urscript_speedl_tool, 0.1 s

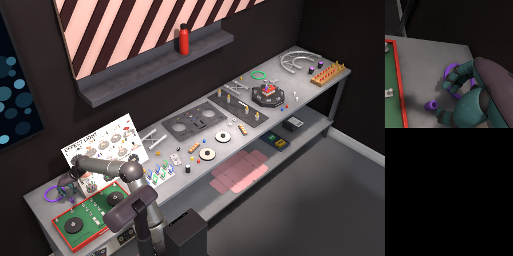R -647 1509 1186, 0 100 0, -100 0 -3, 32, tips 15 23 124, 24 70 125, 6 70 125, -10 40 66, -21 39 60. Base. Camera 1588, -1 67 75, 100 1 0

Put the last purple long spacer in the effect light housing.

speedl(in_tool([0.000, 0.000, 0.000, 0.00, 0.00, 0.00]), a=5)
rq_move(171)
set_thumb([0.000, 0.000, 0.000])
set_index([0.000, 0.000, 0.000])
set_middle([0.000, 0.000, 0.000])
set_ring([0.000, 0.000, 0.000])
set_little([0.000, 0.000, 0.000])
set_base([0.000, 0.000, 0.00])
